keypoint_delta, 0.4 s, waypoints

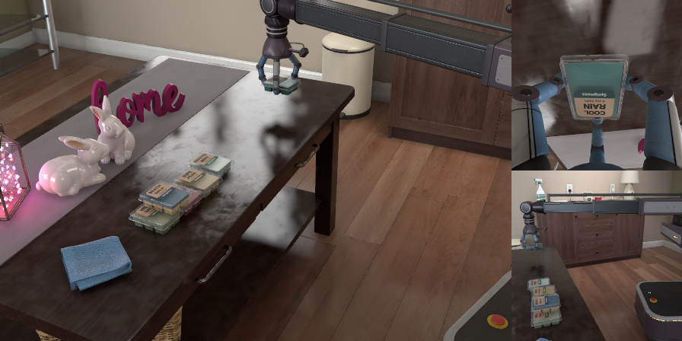R 44 742 1737, 0 100 0, -90 0 -43, 76, tips 0 -53 147, 37 23 146, -34 22 146. Camera 822, -1 51 86, 100 3 0

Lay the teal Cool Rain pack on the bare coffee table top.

R500525500487500494513500506t500509499i488492498m510495498
